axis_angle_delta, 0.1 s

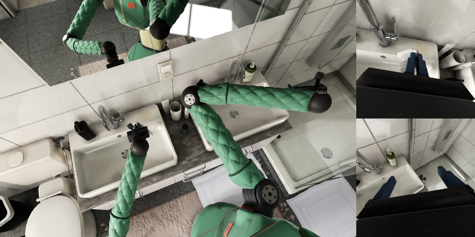R 71 -754 1196, 9 -79 -60, -91 -30 27, 110. L 793 -340 938, 53 -61 -59, -75 -66 0, 7. Camera 369 -19 2028, 19 -38 -91, -91 -40 -2

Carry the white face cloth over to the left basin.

done
